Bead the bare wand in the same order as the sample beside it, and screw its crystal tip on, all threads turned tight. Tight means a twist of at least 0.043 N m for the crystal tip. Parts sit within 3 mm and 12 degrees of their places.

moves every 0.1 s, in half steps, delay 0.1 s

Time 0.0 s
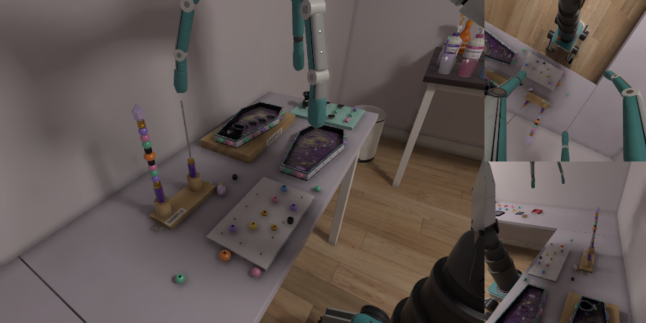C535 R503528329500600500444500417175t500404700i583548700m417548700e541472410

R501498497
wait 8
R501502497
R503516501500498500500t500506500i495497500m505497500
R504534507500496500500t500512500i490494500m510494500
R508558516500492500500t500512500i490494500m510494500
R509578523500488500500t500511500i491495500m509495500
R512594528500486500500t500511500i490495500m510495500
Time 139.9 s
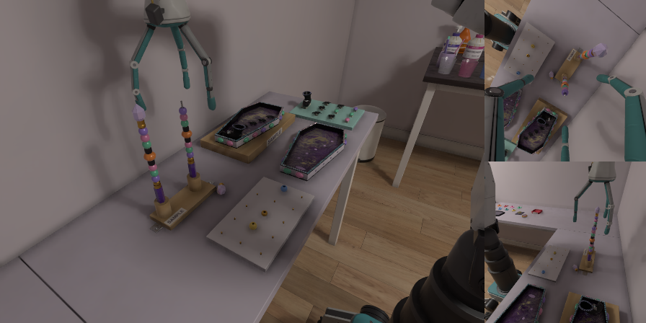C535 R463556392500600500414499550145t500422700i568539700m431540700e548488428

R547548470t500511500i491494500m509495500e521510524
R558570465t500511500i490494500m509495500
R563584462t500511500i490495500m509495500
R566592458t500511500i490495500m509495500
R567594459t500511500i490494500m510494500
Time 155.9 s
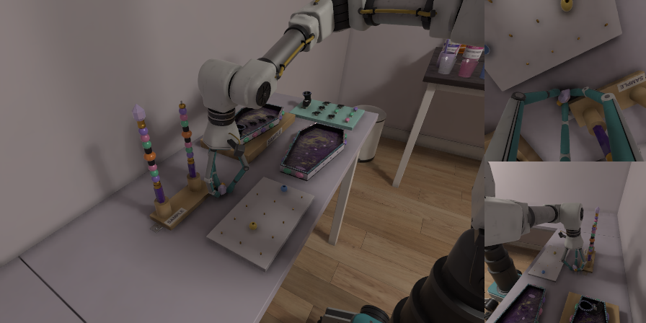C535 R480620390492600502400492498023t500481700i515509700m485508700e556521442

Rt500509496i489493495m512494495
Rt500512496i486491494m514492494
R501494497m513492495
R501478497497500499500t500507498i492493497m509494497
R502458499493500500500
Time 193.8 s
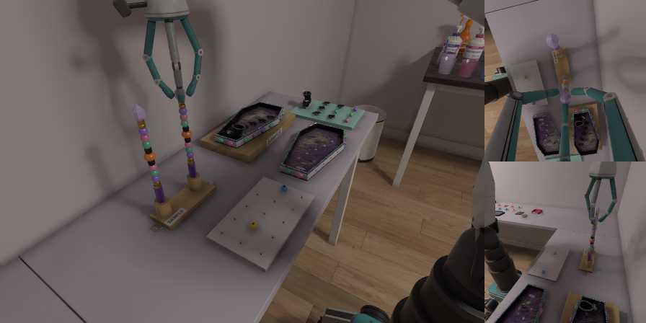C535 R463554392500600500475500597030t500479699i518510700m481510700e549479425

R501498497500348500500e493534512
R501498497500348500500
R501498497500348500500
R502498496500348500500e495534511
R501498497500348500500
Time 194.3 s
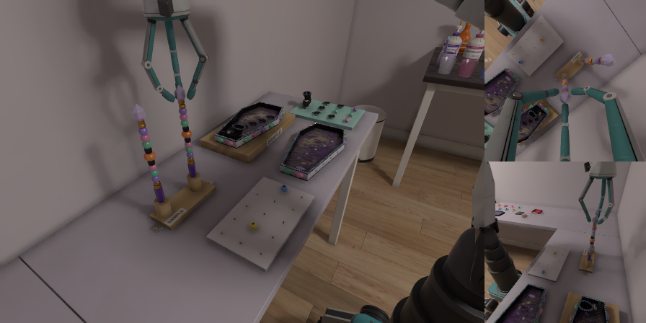C535 R463554392500600500402500519030t500478699i518510700m481510700e548486428

R501498497500348500500e495528506
R501498497500348500500
R501498497500348500500e493522504
R501498497500348500500
R501496497500348500500
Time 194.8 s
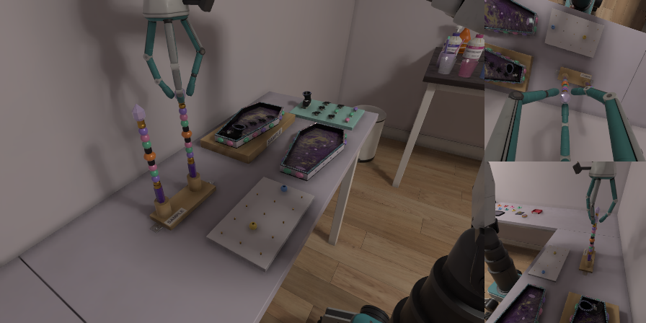C535 R463554392500600500433500426030t500478699i518510700m481510700e547491429

R501498494500348500500e494522502
R499498496500348500500
R501498497501348502500
R502498496501348502500e495524503
R501498497500348500500
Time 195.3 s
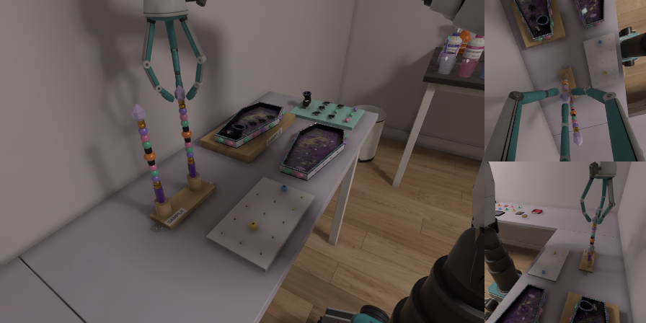C535 R463554392500600500528500404030t500478699i518510700m481510700e546496430

R501498497500348500500e496516501
R499498496500348500500t500503500i496498500m504498500
R501498497500348500500t500504500i495497500m505497500
R502498496500358500500t500504500i495497500m505497500
R501498497500398500500t500504500i495497500m505497500e498514501
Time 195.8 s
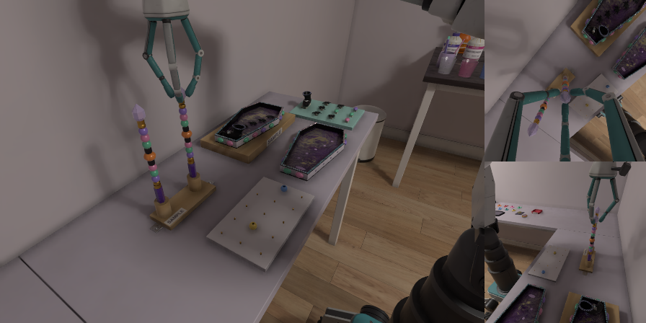C535 R463554392500600500597500474024t500481699i515509700m484509700e545499430

R501500497500442500500t500500501i499500499m501500499
R501498497t500504499i494496498m506497498
Rt500508497i489493496m511494496
Rt500512495i486491494m515492494
hold
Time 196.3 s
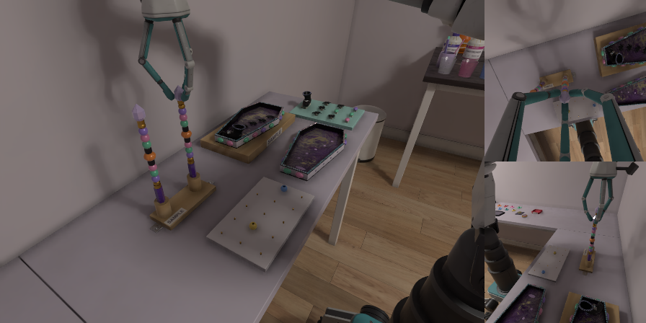C535 R463554392500600500598500519019t500483699i513508700m486507700e545501430

R501498497501510502500t500510497
R501496497501550502500i487491495
R502496496501594502500e503488501
R502496496500628500500
R501498497500644500500
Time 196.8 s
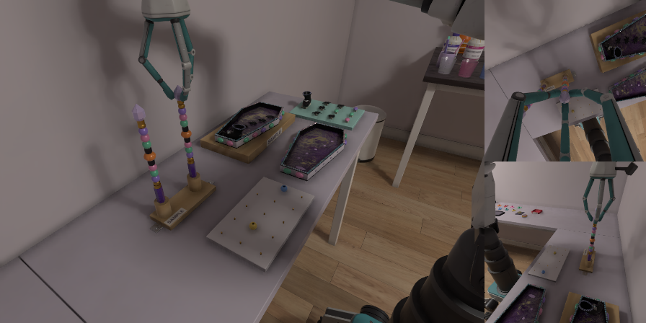C535 R463554392500600500600500499018t500483699i513507699m487507699e545500430

R501498497500650500500e504484499
R501498497500652500500
R501496497500652500500
R501498497500652500500e502478496
R501498497500652500500
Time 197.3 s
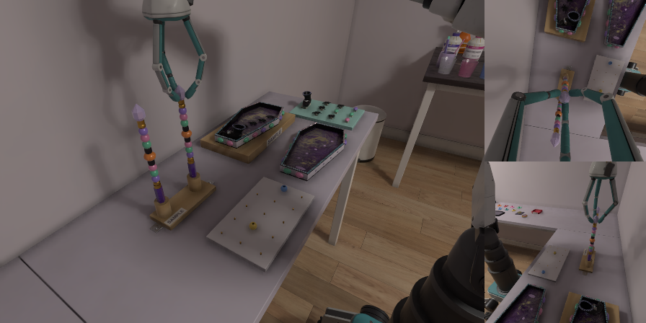C535 R463554392500600500554500416018t500483699i513507699m487507699e546497430

R501498497502652499500
R502498496500652500500
R501498497500652500500m512492496e504478495
R501496497500652500500
R502496499500652500500
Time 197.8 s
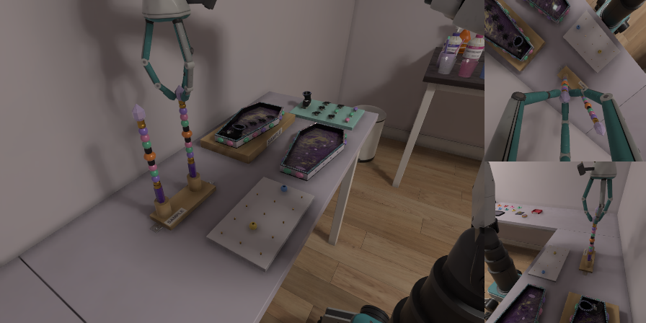C535 R463555392500600500457500410018t500483699i513507699m487507699e547493430

R501498497500652500500e507476496
R501498497500652500500
R502498496500652500500
R502498496500652500500e503470491
R501496497500652500500
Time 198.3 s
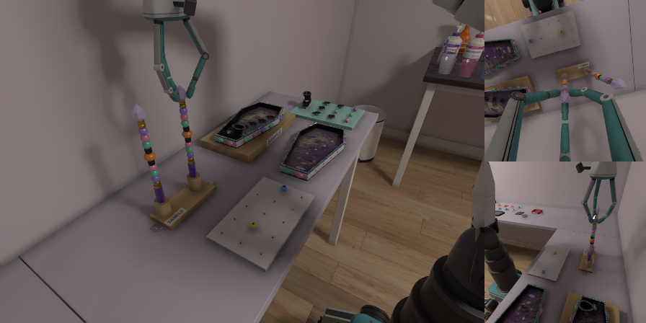C535 R463555392500600500402500480018t500483699i513507699m487507699e548488428

R501496497500652500500
R501496497500654500500e505472489
R501498497500654500500
R501498497500652500500e504466485
R502498496500652500500
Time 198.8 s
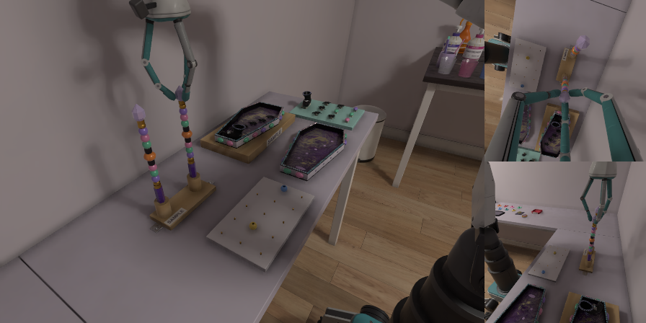C535 R463555392500600500432500573018t500483699i513507699m487507699e549482426

R502498496502652499500
R502498496500642500500i485493494m510490495
R499498496500602500500i484495494m509488495e499476484
R501498497501558502500t500508497i484499495m505487496
Rt500510497i483501496m506483496
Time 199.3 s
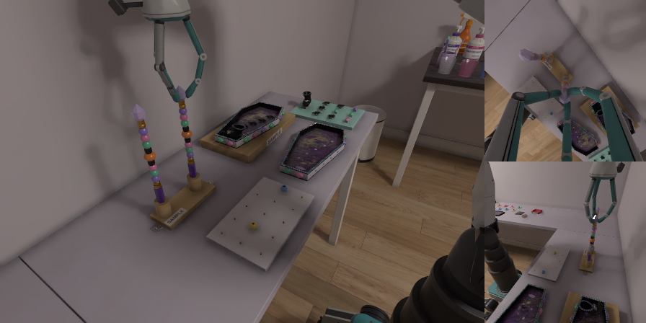C535 R463555392500600500531500595018t500484699i515502699m490511699e550475423

R501498497500496500500i483502496m506482495
Rm506481495
R501498497i483503496
hold
Ri483503496
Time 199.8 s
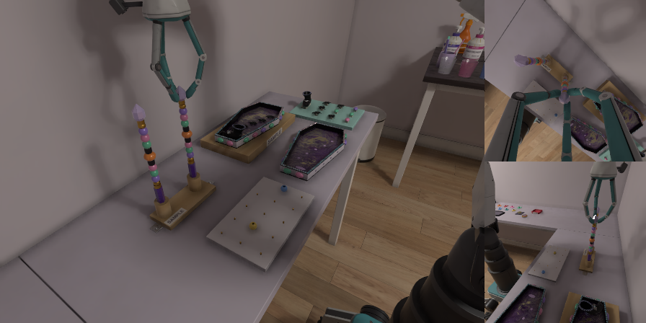C535 R463555392500600500536500593017t500483699i513503699m490511699e550474423

Rt500508497i489499496m508490496
Rt500503499i496500499m502495499
Rt500499500i501500500m499500500
Rt500499500i501500500m498500500
Rt500498500i501501500m498500500
Rt500498500i501501500m498500500
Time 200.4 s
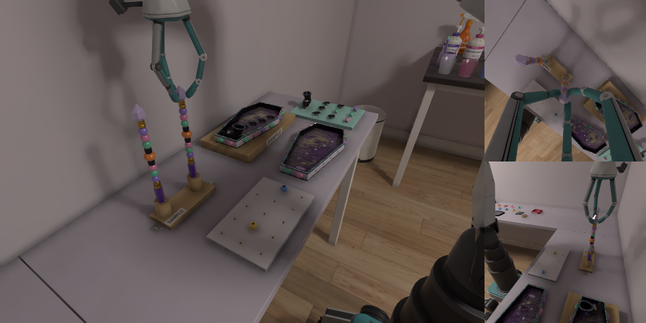C535 R463555392500600500536500593020t500482699i515504699m489512699e550474423

Rt500494500i505504500m493502500
Rt500494501i507507500m491502500
Ri505506500m493501500
Ri502504500m496500500
Rm498499500
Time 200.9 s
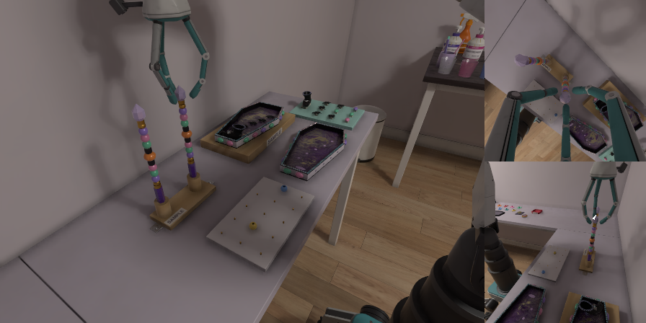C535 R463555392500600500536500593037t500475700i522512700m479514700e550474423

Rm499499500
R501494497
R501476497
R502456496
R510434493
R522422490
R548424482
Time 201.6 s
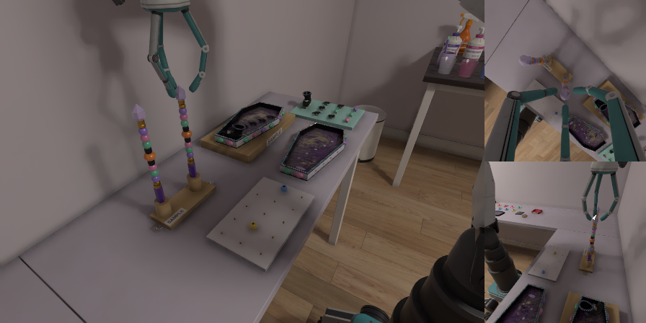C535 R464550392500600500536500593038t500475700i522512700m478513700e550473422

R577434474
R598450470e570458528
R604462468
R590474473
R569484477
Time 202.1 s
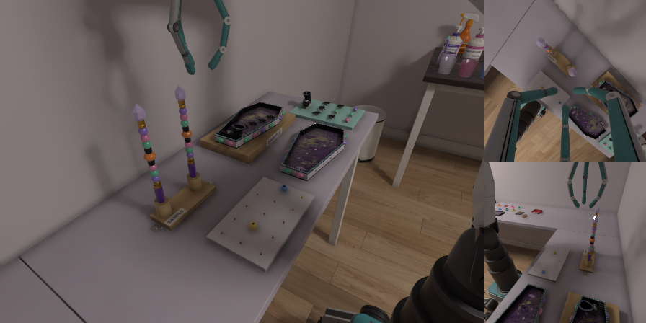C535 R477538388500600500536500593038t500475700i522512700m478513700e561465426

R540492485
hold
R507496493
hold
hold
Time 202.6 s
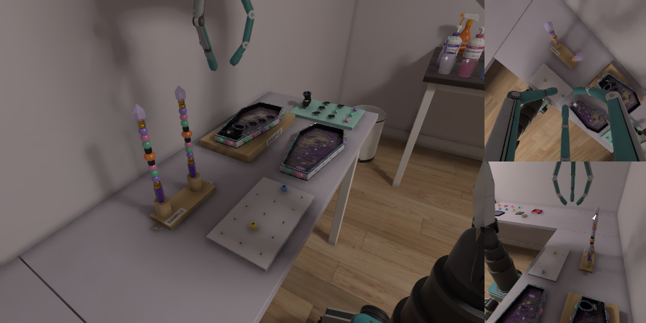C535 R486536386500600500536500593038t500475700i522512700m478513700e567462428

hold
R501498497
hold
hold
hold
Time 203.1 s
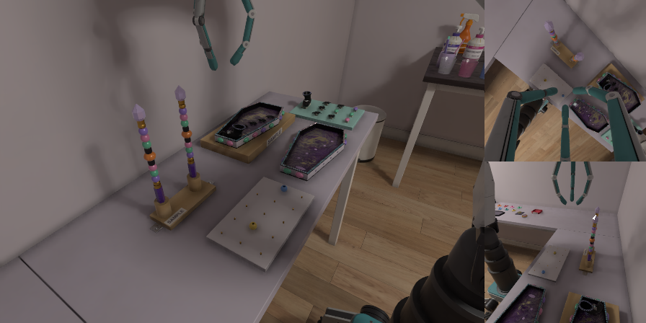C535 R486536386500600500536500593038t500475700i522512700m478513700e567462428

hold
hold
hold
hold
hold
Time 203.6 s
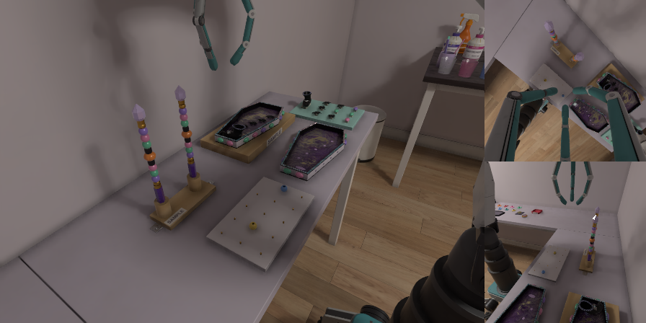C535 R486536386500600500536500593038t500475700i522512700m478513700e567462428

done
